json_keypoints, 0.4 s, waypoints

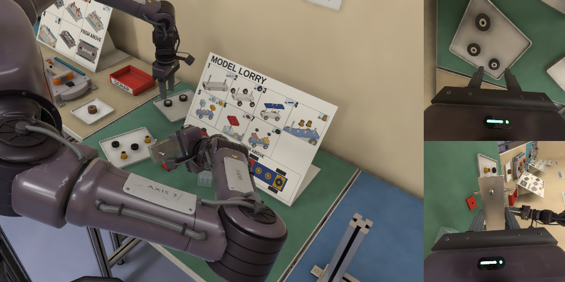R 409 70 129, -12 86 -50, -7 49 87, 44. L 524 410 62, 0 0 -100, -78 -63 0, 47. Base. Camera 125 -615 807, 37 65 -67, 88 -47 4
{"right": {"points": [424.1, -33.2, 189.3, 411.5, 54.0, 101.9, 407.1, 85.4, 156.9]}, "left": {"points": [523.4, 410.3, 181.7, 497.6, 388.8, 61.7, 549.4, 430.8, 61.6]}, "base": [0.0, 0.0, 0.000]}

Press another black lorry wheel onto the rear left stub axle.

{"right": {"points": [424.3, -33.7, 189.8, 411.4, 56.2, 106.9, 407.7, 82.6, 153.4]}, "left": {"points": [524.4, 409.3, 139.9, 498.2, 388.5, 19.9, 550.0, 430.6, 19.8]}, "base": [-0.1, -0.3, 0.000]}
